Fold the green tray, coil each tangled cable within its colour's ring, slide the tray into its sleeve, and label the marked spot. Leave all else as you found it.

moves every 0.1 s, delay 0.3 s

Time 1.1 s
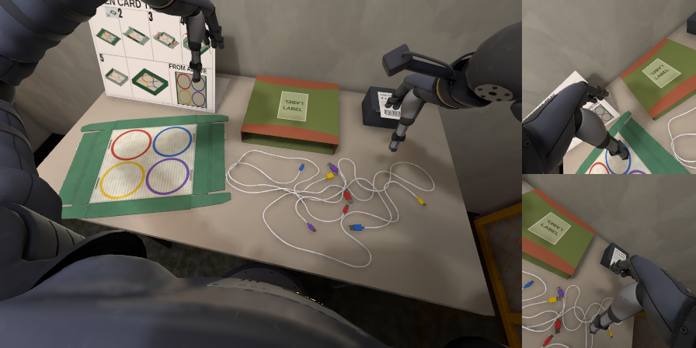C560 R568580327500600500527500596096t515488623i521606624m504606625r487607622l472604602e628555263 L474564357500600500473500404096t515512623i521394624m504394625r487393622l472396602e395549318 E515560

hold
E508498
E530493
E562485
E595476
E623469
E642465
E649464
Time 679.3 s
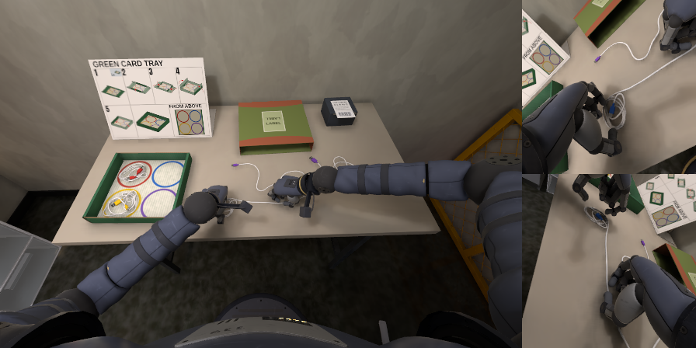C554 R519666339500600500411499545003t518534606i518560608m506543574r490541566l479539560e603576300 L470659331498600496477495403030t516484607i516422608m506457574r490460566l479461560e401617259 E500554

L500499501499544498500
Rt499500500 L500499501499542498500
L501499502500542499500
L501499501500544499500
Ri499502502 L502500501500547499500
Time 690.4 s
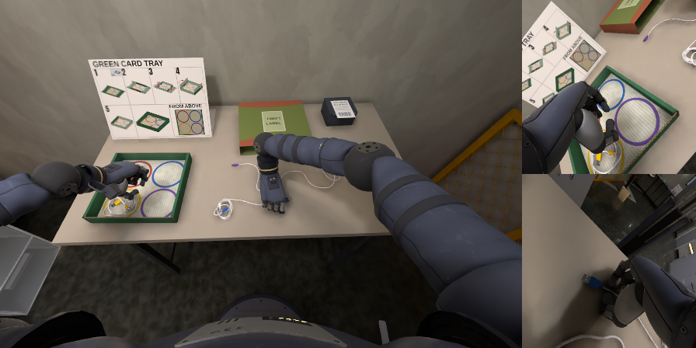C554 R514666338500600500523499403005t518533606i518561607m506543574r490541566l479539560e553581313 L410638336500600500468500405005t517468606i518439607m507457575r490460566l479461560e363564248 E500554

Rt500498500i500496501
Rt500496500i500496501
hold
Rt500499501i500501501
Rt500503499i500500499m500500499r500500499l500500499
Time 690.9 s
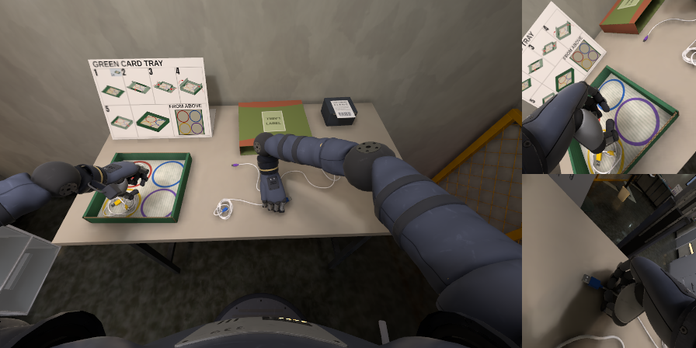C554 R514666338500600499523499403000t518536606i519555607m506543574r490541566l479539560e553581314 L410638336500600500468500405005t517468606i518439607m507457575r490460566l479461560e363564248 E500554

Rt500505498i500499499m500500497r500500497l500500497
Ri500498499l501500497
Rm500500497r500500497
Rt500502500m500500497r500500497l501501497
Ri500499501m500500497
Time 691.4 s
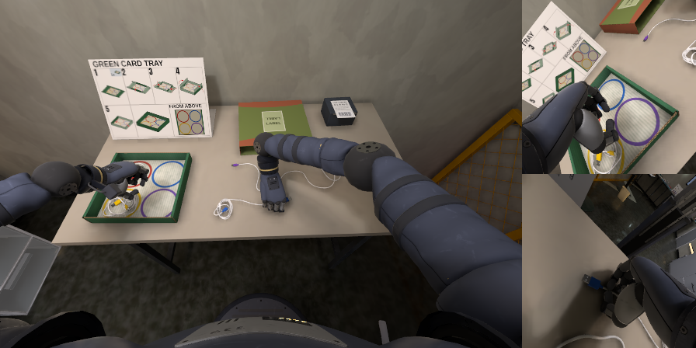C554 R514666338500600500523500403000t518536605i519553606m506544573r490541565l479539559e553581313 L410638336500600500468500405005t517468606i518439607m507457575r490460566l479461560e363564248 E500554

Rm500500497r500500497l500500498
Ri500498501m500500497r500501497l500501498
R500501499500508500500t500502499i500498500m500500497
R499500495500523500500r500501498e520499501
R498499491500537500500t500503499i500498500m500501498r500501499l500501499e535498500
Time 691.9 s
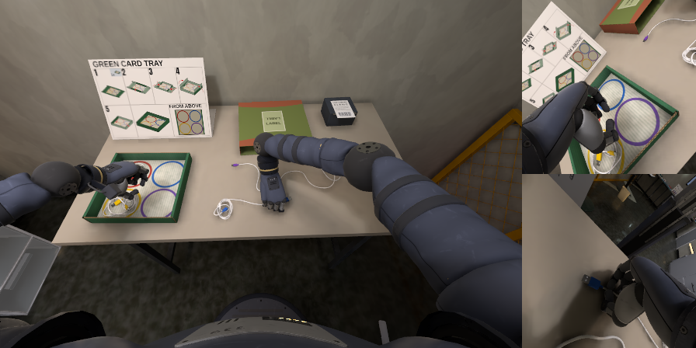C554 R514666338500600500523500403000t518538605i519552606m506544568r490540561l479540555e553581313 L410637336500600500468500405005t517468606i518439607m507457575r490460566l479461560e363564248 E500554

R498497488500545500500r500501499e549498496
R496495486500549501500e555500492
R494495485500550501500t500504498i500497499e556500488
R492495484500548501500e551499486
R489495483500544501500e543497486
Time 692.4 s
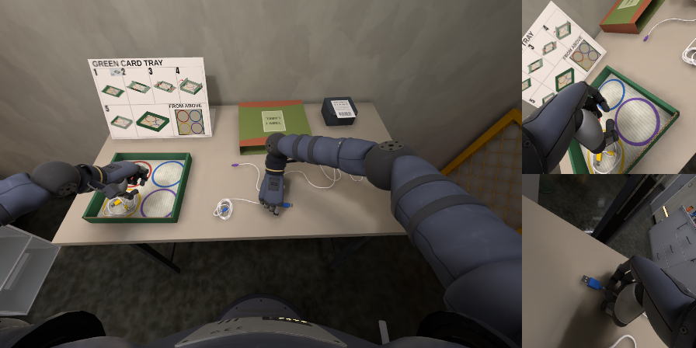C554 R513665333501600500468500405000t518537606i519551607m507545564r490542558l478541552e571581312 L410637336500600500468500405005t517468606i518439607m507457575r490460566l479461560e363564247 E500554

R487496483500540501500e533494489
R486497484500535501500
R486497486500530500500
R486498489500526500500
R488499492500523501500
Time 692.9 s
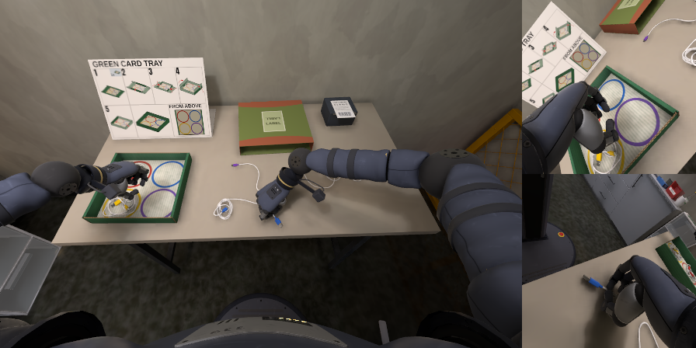C554 R508663326501600500413501451000t518537606i519551607m507545564r490542558l478541552e589579307 L410637336500600500468500405005t517468606i518439607m507457575r490460566l479461560e363564248 E500554

R490500494500520501500e497488506
R491499495499518500500
R491499495499517500500
R490500495500518500500
R489501496500522500500
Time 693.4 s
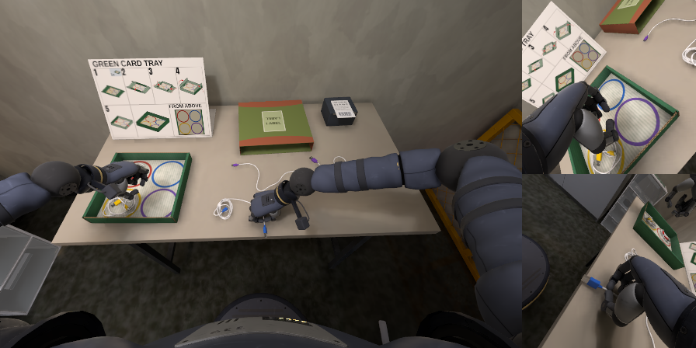C554 R502663321500600501400500496000t518537606i519551607m507545564r490542558l478541552e592573308 L410637336500600500468500405005t517468606i518439607m507457575r490460566l479461560e363564248 E500554

R487500496500526500500
R483500496501530500500
R479500496501536500500
R474500496501542500500e471550476
R472500497501548500500e455548478
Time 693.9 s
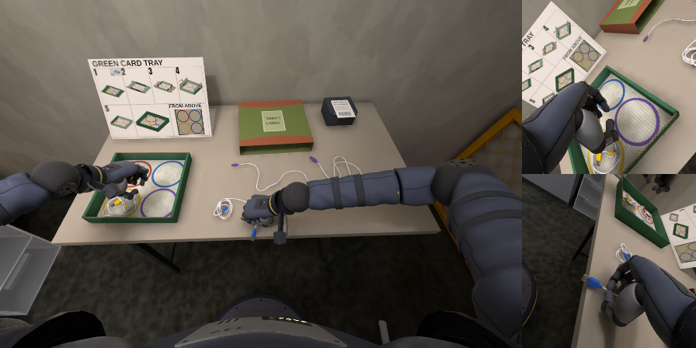C554 R496662318500600499405501532000t518537606i519551607m507545564r490542558l478541552e593585302 L410637336500600500468500405005t517468606i518439607m507457575r490460566l479461560e363564247 E500554

R470500498501553500500e440545478
R469502500500556500500e427539476
R469503504500557499500e418529476
R472504506500553499500e421513484
R476504506500545499500e432495498
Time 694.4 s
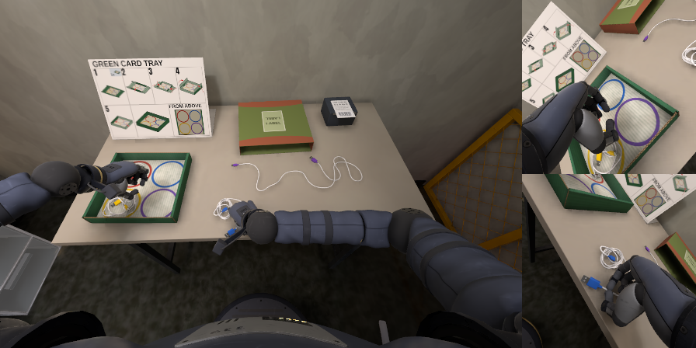C554 R481663317499600499467500594000t517537606i519551607m507545564r490542558l478541552e567614288 L410637336500600500468500405005t517468606i518439607m507457575r490460566l479461560e363564248 E500554

R484503505501531499500e453488505
R493501503501515499500e478492504
hold
hold
hold
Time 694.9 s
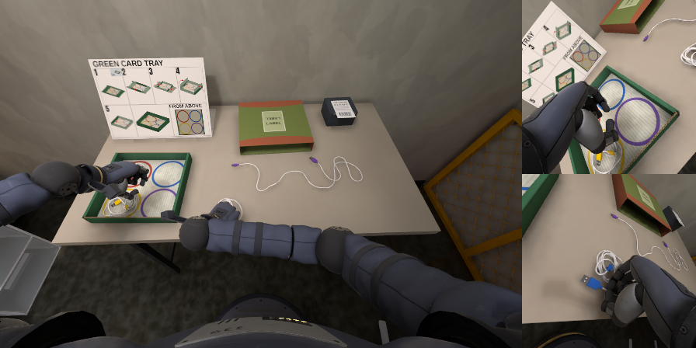C554 R470665320500600500543500590000t517537606i519551607m507545564r490542558l478541552e539615285 L410638336500600500468500405005t517468606i518439607m507457575r490460566l479461560e363564247 E500554

hold
hold
hold
Rt500502499i500501500m500500502r500500502l501500501
Rt500498500i499507500m500498504r500497504l501499504
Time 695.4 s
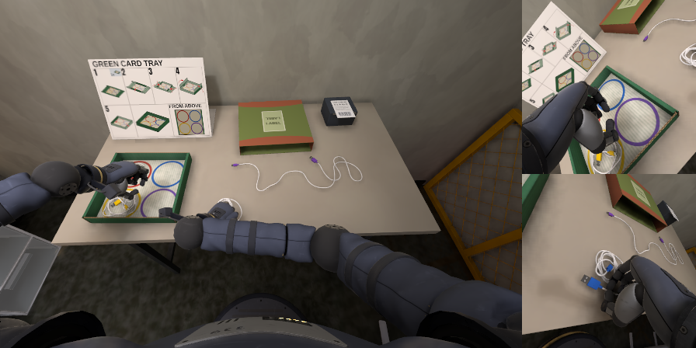C554 R469664320500600500543500590000t517537606i519551607m507545564r490542558l478541552e539614285 L410637336500600500468500405005t517468606i518439607m507457575r490460566l479461560e363564248 E500554

Rt500495501i499510501m500499508r500498507l501498506
Rt500494501i499509501r500499505
Rt500496500m500500505r500501503l500499503
Rr500500502l500500502
Rl500500501
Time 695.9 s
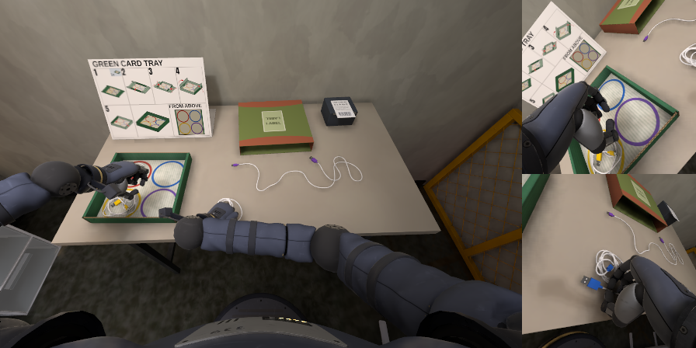C554 R469664320500600500543500590000t517536606i519557607m507543569r490540562l479540556e539614285 L410637336500600500468500405005t517468606i518439607m507457575r490460566l479461560e363564248 E500554

Rr500500501
hold
hold
hold
hold
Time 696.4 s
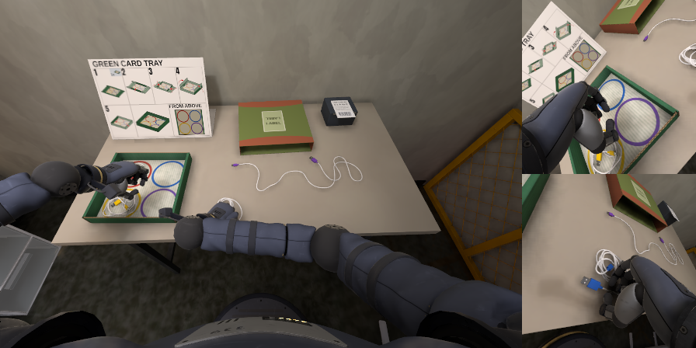C554 R469664320500600500543500590006t517532606i518562608m507543574r490540566l479539559e539614285 L410637336500600500468500405005t517468606i518439607m507457575r490460566l479461560e363564248 E500554

hold
R501489500500499500500e503494508
R503479501500495500500e509488517
R515472505500486500500e528487524
R529472509500477500500e549487525
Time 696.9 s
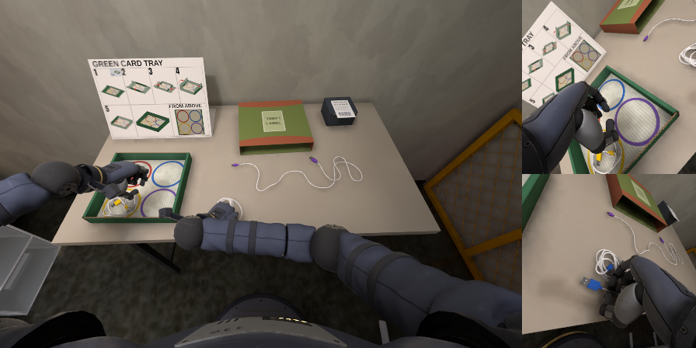C554 R469664320500600500543500590006t517532606i518562608m507543574r490540566l479539559e539614286 L410637336500600500468500405005t517468606i518439607m507457575r490460566l479461560e363564248 E500554

R540477513500472500500e565484522
R546485515499470500500e572482514 L503499499500499501500
R549490515499471500500e575482505 L513502496500495501500
R549491515500472500500e573477499 L526504493499491500500
R549492515500474500500e570471495 L539507490499487500500
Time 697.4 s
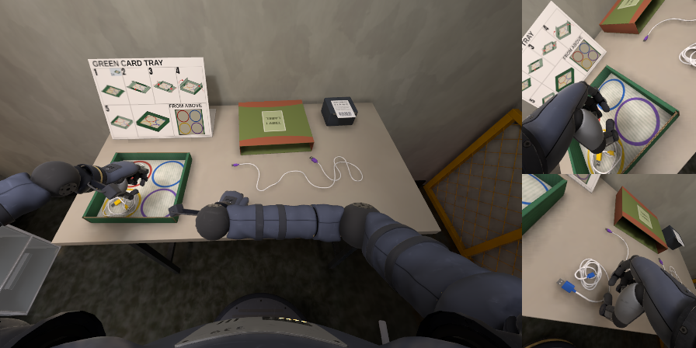C554 R482651324500600500509500600006t517532606i518562608m507543574r490540566l479539559e565606297 L410637336500600500468500405005t517468606i518439607m507457575r490460566l479461560e363564247 E500554

R549494515500475500500e565467490 L548509487500485500500
R550495515500476500500e560465486 L551511486501486500500
R550495515500478501500e554464483 L550512486501489500500
R549496515499479501500e546464482 L550515486500492500500e528548514
R549497515499480500500e539464482 L549517486500494500500
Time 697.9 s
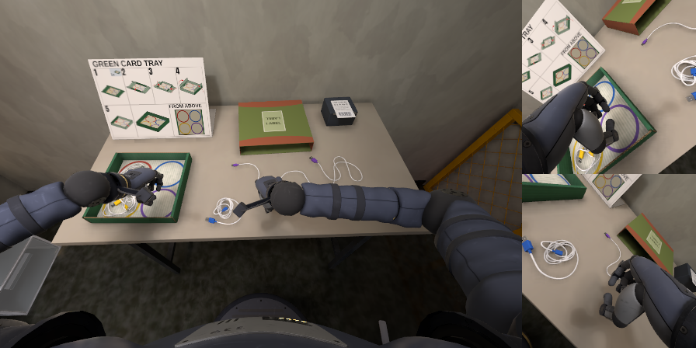C554 R508647331501600500461500592006t517532606i518562608m507543574r490540566l479539559e601590293 L428641331500600500488500401005t517468606i518439607m507457575r490460566l479461560e369581252 E500554

R549497514500481500500e532465483 L548520486500495500500
R547498513500483500500 L546522486500496500500
R540498512500487501500 L541521487
R531499509500491501500 L533518489
R517499505500495500500 L518512494
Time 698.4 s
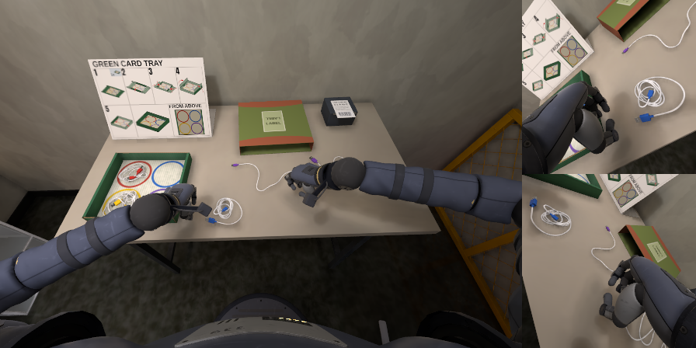C554 R532646338500600500432501574006t517532606i518562608m507543574r490540566l479539559e618575286 L452649324501600500500500400005t517468606i518438607m507457575r490460566l479461560e382601256 E500554

hold
hold
R499501499 L499500500
L500500500500501500500
L502505500500509500500
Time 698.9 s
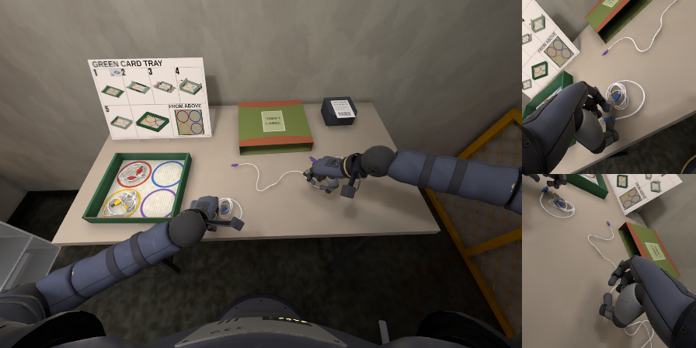C554 R546645342499600500422500563006t517532606i518562608m507543574r490540566l479539559e623568282 L465656320500600500502500400005t517468606i518438607m507457575r490460566l479461560e393612257 E500554

L503511501500517500500
L503517501500519500500
L502520501500517500500
L502518500500511500500
L500512500
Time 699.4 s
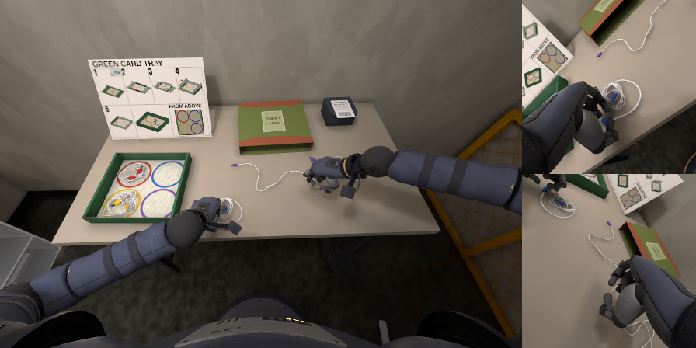C554 R546645342500600500422500563006t517532606i518562608m507543574r490540566l479539559e623568282 L466659320500600500489500401005t517468606i518438607m507457575r490460566l479461560e391610257 E500554

L500506500
L500504499
Li499499502
R500500501 Li499498502
Lt500496500i500502502
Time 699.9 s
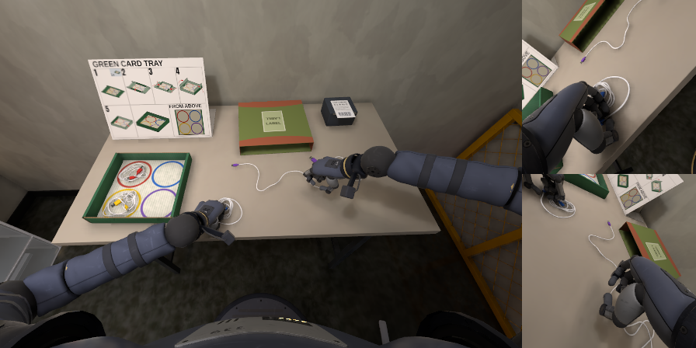C554 R546645342500600500422500563006t517532606i518562608m507543574r490540566l479539559e623568282 L467665321500600501473501404005t517468606i518439606m507457575r490460566l479461560e389609258 E500554

Lt500495500i500503502
hold
Li500499501
hold
Lt500499500
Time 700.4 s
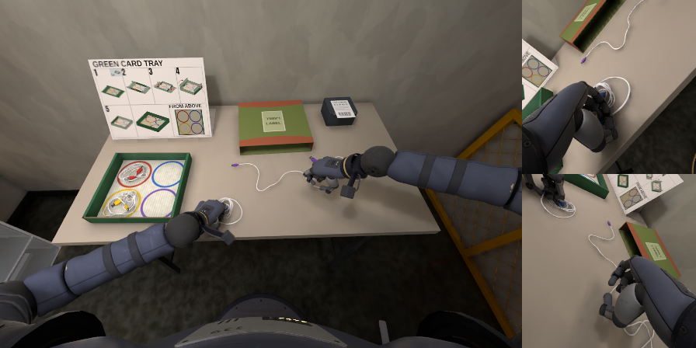C554 R546645342500600500422500563006t517532606i518562608m507543574r490540566l479539559e623568282 L467665321500600501473502404000t517464606i518441607m507457575r490460566l479461560e389609257 E500554

Lt500498500
hold
Lt500498500
Lt500497500
hold
Lt500497500
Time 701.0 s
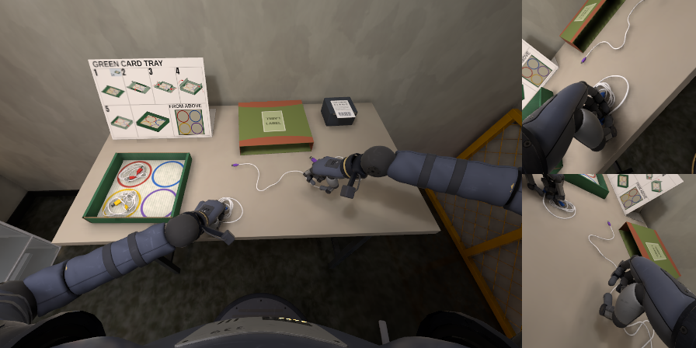C554 R546645342500600500422500563006t517532606i518562608m507543574r490540566l479539559e623568282 L467665321500600501473501404000t518461606i518440607m507457575r490460566l479461560e389609257 E500554

Lt500497500
Lt500497500
Lt500497500
Lt500496500
Lt500501500
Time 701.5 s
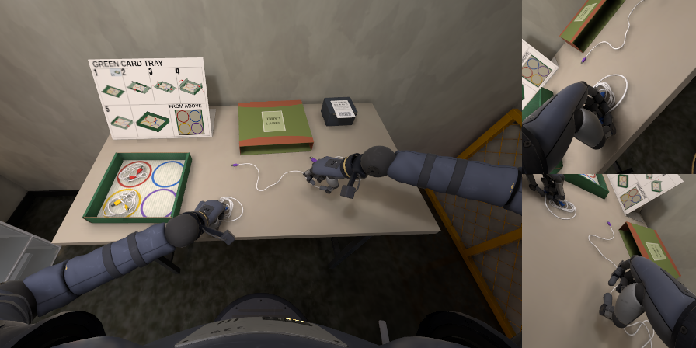C554 R546645342500600500422500563006t517532606i518562608m507543574r490540566l479539559e623568282 L467665321500600501473501404000t518458606i518440607m507457575r490460566l479461560e389609257 E500554

Lt500498498i500503500m500500498r500500498l500500498
Lt501497497i501504499m500500497r500500497l501500497
Lm500500497
Lm500500497r500500497l501499497
Lm500500497r500500497
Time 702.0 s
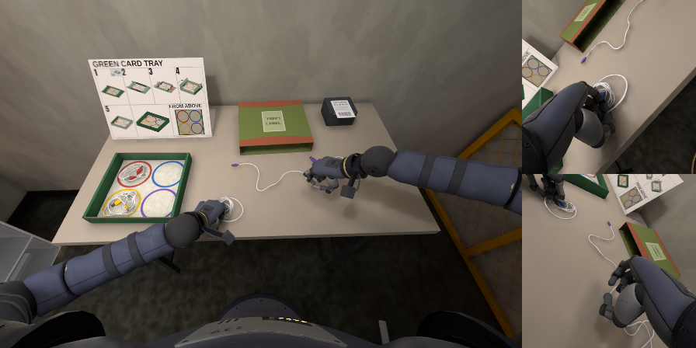C554 R546645342500600500422500563006t517532606i518562608m507543574r490540566l479539559e623568282 L467665321500600501473501404000t517456606i518440607m507457574r490460566l478461560e389609257 E500554

Lm500500497l500500498
L499503498499502500500m500500497r500500497l500500498e497496504
L495502500499514500500m500500497l500500498
L490500502499526501500m500500497r500499498
L487499503499533501500l500499498
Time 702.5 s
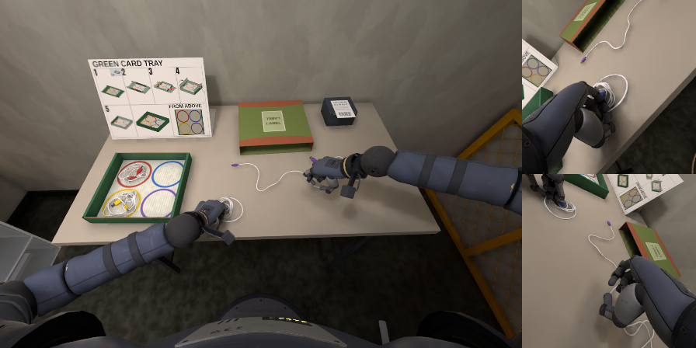C554 R546645342500600500422500563006t517532606i518562608m507543574r490540566l479539559e623568282 L467665321500600501473501404000t518455606i519441606m507456569r490460561l479460555e389609257 E500554

L486498505499534500500i500502500m500499498r500499499
L489498506499532500500r500499499
L492497506499528500500r500499499
L495497505500525500500r500499499
L497497505500524499500
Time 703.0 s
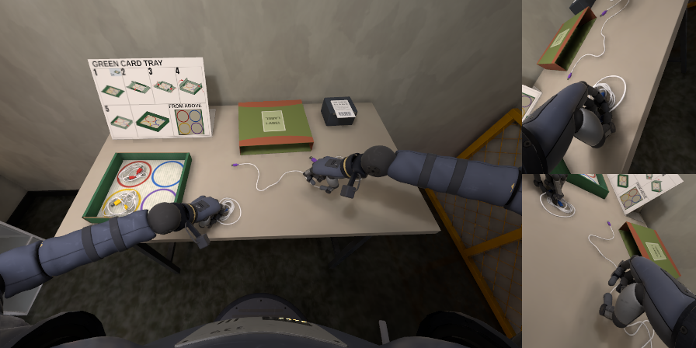C554 R546645342500600500422500563006t517532606i518562608m507543574r490540566l479539559e624568282 L462665322500600500430500429000t518455606i519441606m507456565r490459558l478459552e379592267 E500554

L498498505500523500500
L499498506500523500500
L500499505499525500500
L500498506499528500500
L500497507500532500500
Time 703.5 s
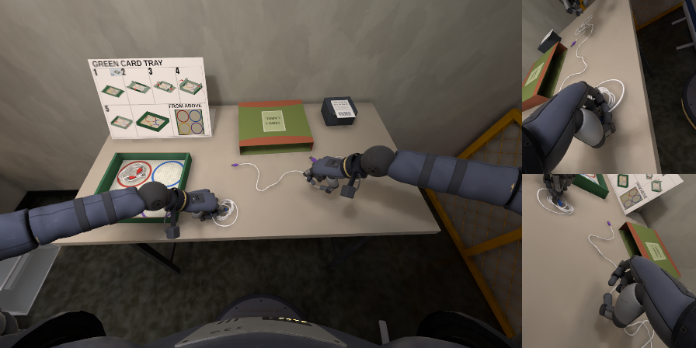C554 R546645342500600500422500563006t517532606i518562608m507543574r490540566l479539559e624568282 L460664325499600500406500466000t518455606i519442606m507455564r490458557l478459552e379583276 E500554

L500497509500537499500
L500498510500543499500
L500498511500548500500e534502535
L501498510500553500500e541499539
L502499509500556501500e547498539
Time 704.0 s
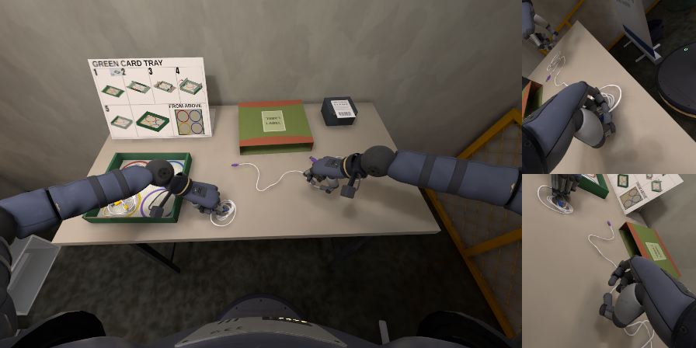C554 R546645342500600500422500563006t517532606i518562608m507543574r490540566l479539559e624568282 L459663329500600500403500524000t518455606i519442606m507455564r490458557l478459552e388586287 E500554

L504500508500558501500e550497535
L506500508501559501500e550495531
L508501507500559501500e548493525
L509502506500558501500e543493520
L509502505501552501500e534494514
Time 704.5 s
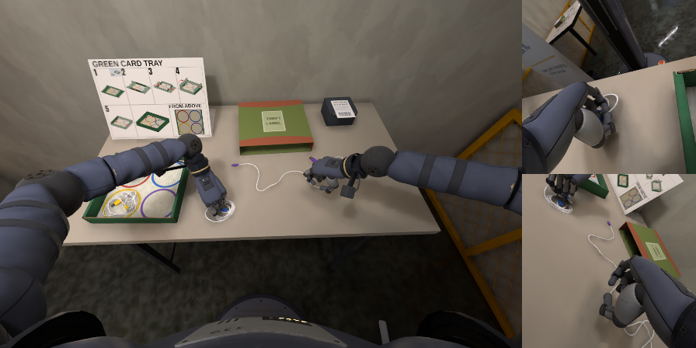C554 R546645342500600500422500563006t517532606i518562608m507543574r490540566l479539559e623568281 L460662334501600500457500590000t518455606i519441606m507455564r490458557l478459552e407585302 E500554

L508501503501542501500e524495509
L505500502500525501500
hold
L500501500500501500500
hold
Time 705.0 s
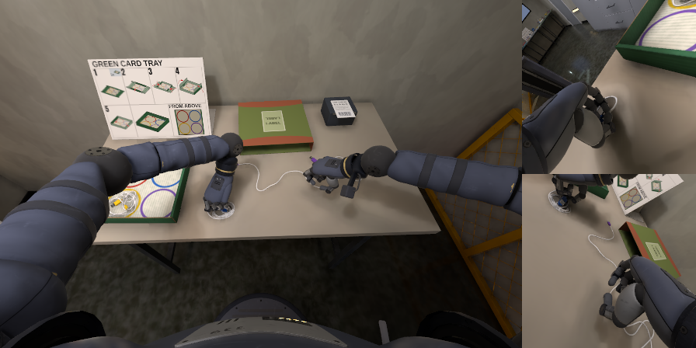C554 R546645342500600500422500563006t517532606i518562608m507543574r490540566l479539559e623568282 L465662337500600500554500584000t518455606i519441606m507455564r490458557l478459552e428582312 E500554

hold
hold
hold
Lt500500499i500501500m500500502r500500501l500500501
Lt499506500i499499501m500501505r500502503l501501504
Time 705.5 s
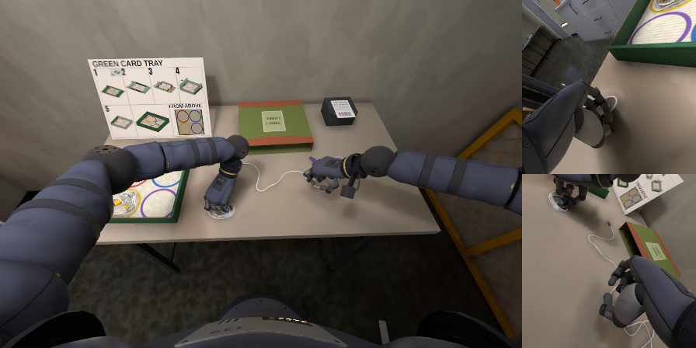C554 R546645342500600500422500563006t517532606i518562608m507543574r490540566l479539559e623568282 L465663337500600500557500582000t518455606i519442606m507455564r490458557l478459552e428582312 E500554

Lt499511501i499497501m500500506r500501506l501502507
Lt499511501i499497501m500500506r500501504
Lt500507500m500500502
Lm500500502r500500502
Lm500500502l500500501
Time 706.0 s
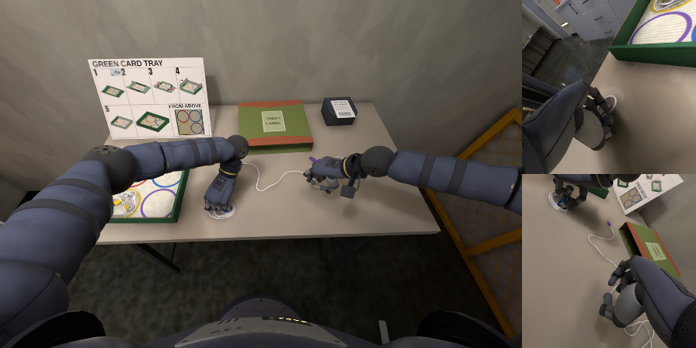C554 R546645342500600500422500563006t517532606i518562608m507543574r490540566l479539559e623568282 L465663337500600500557500582000t517463606i518440607m507456570r490460562l479461557e428582312 E500554

Lr500500502
Lm499500502r500500502
hold
Lm500500501
hold
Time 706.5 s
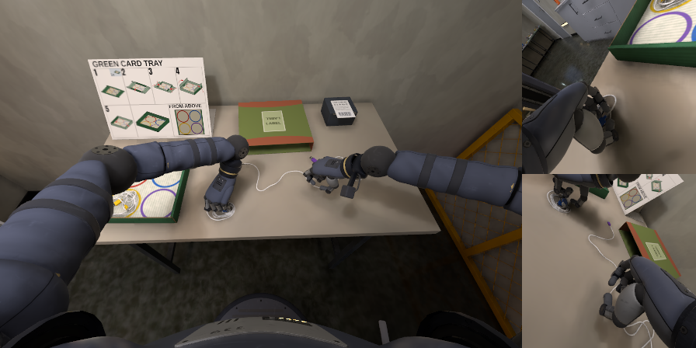C554 R546645342500600500422500563006t517532606i518562608m507543574r490540566l479539559e623568282 L465663337500600500557500582005t517468606i518438608m507456573r490460565l479461560e428582312 E500554

L500498500
L499489500500497500500
L498477500500491500500
L496474498500476500500
L494477495500459500500e470494493
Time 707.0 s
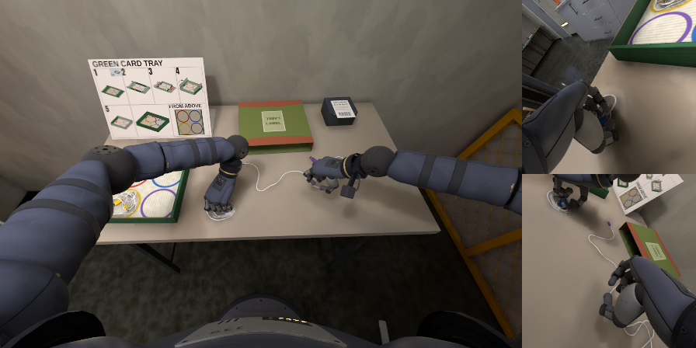C554 R546645342500600500422500563006t517532606i518562608m507543574r490540566l479539559e623568282 L465662337500600500557500582005t517468606i518438608m506456574r490460566l479461560e428582312 E500554

L491483493500450500500
L491487493500449500500
L491491493500449499500
L492492494500448499500e454499473
L492493494500448500500
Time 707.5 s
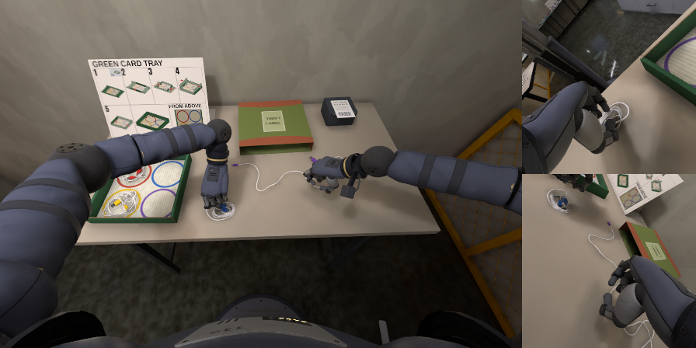C554 R546645342500600500422500563006t517532606i518562608m507543574r490540566l479539559e623568282 L463651335500600500507500600005t517468606i518438608m506456574r490460566l479461560e415579310 E500554

L492494494500449500500
L493496495500454499500
L494497496500462499500
L496499498500477499500e482494483
Le493496494
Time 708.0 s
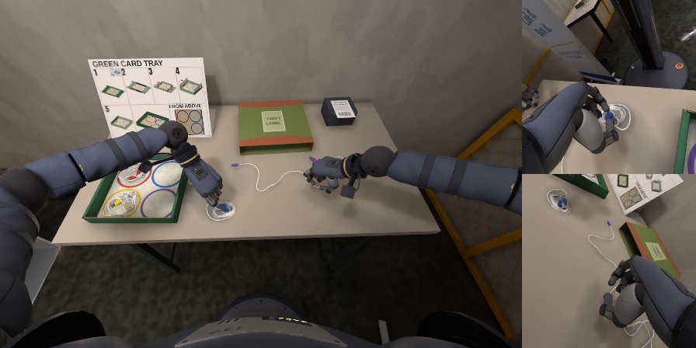C554 R546645342500600500422500563006t517532606i518562608m507543574r490540566l479539559e623568282 L458647332499600500418499557005t517468606i518438608m506456574r490460566l479461560e388579291 E500554

L501500500500499500500
L501500500
hold
L500501500t500504500i500497500
L502511500t499512501i498488500
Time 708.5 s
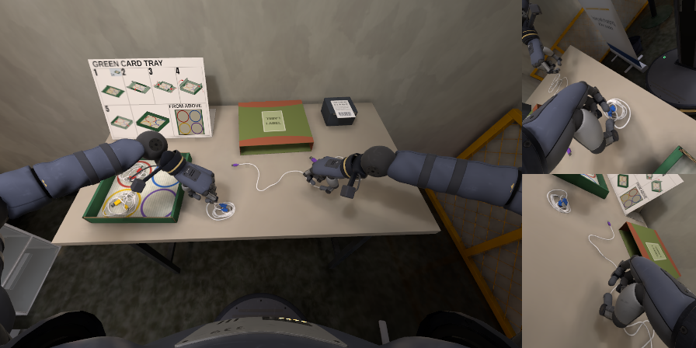C554 R546645342500600500422500563006t517532606i518562608m507543574r490540566l479539559e623568281 L457646331500600500405500532006t517468606i518438608m506456574r490460566l479461560e383577287 E500554

L505523501t499512501
L506530501
L504529501
L502519500
hold
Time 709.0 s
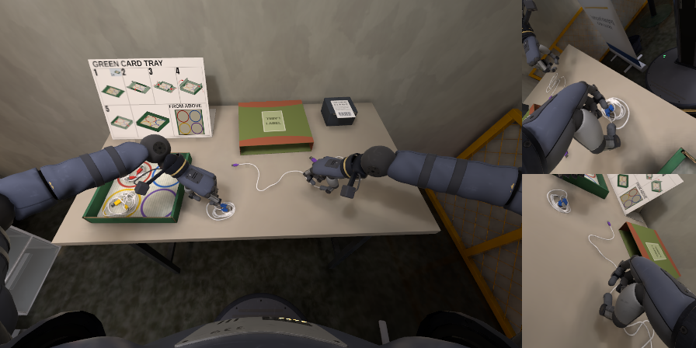C554 R546645342500600500422500563006t517532606i518562608m507543574r490540566l479539559e623568282 L458652332500600500405500532022t516479607i516427608m506456574r490460566l479461560e386581288 E500554

hold
hold
hold
hold
hold
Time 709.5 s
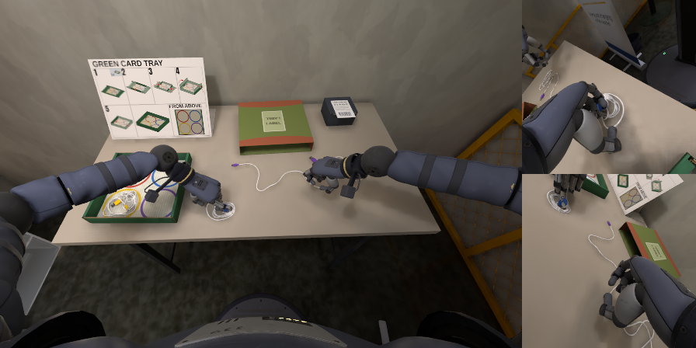C554 R546645342500600500422500563006t517532606i518562608m507543574r490540566l479539559e623568282 L459659332500600500405500532024t516481607i516426608m506456574r490460566l479461560e388584288 E500554

L500499500
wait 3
L500509500
L500518500500500499500
L500519500
L500515500500500499500
